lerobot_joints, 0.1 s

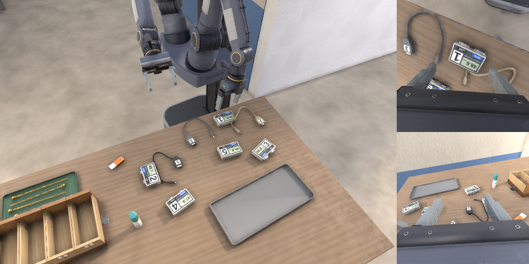R joints -46 59 17 82 130 12 21, 367 411 1065, 16 94 -30, 98 -18 -3, 82. L joints 78 -6 -12 131 22 33 -8, 113 481 901, 23 6 -97, -95 -18 -24, 102. Torso joints 495. Camera 577 1083 1665, -29 -54 -79, -88 48 0
{"right_j1.pos": -46.1, "right_j2.pos": 58.9, "right_j3.pos": 16.7, "right_j4.pos": 82.0, "right_j5.pos": 130.4, "right_j6.pos": 11.9, "right_j7.pos": 21.1, "right_grip.pos": 75, "left_j1.pos": 77.6, "left_j2.pos": -5.8, "left_j3.pos": -11.6, "left_j4.pos": 130.5, "left_j5.pos": 22.4, "left_j6.pos": 33.3, "left_j7.pos": -7.7, "left_grip.pos": 93, "t1.pos": 495.0}

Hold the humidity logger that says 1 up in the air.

{"right_j1.pos": -46.1, "right_j2.pos": 58.9, "right_j3.pos": 16.7, "right_j4.pos": 82.0, "right_j5.pos": 130.4, "right_j6.pos": 11.9, "right_j7.pos": 21.1, "right_grip.pos": 75, "left_j1.pos": 77.3, "left_j2.pos": -6.2, "left_j3.pos": -5.4, "left_j4.pos": 133.0, "left_j5.pos": 8.0, "left_j6.pos": 26.6, "left_j7.pos": 3.1, "left_grip.pos": 93, "t1.pos": 495.0}
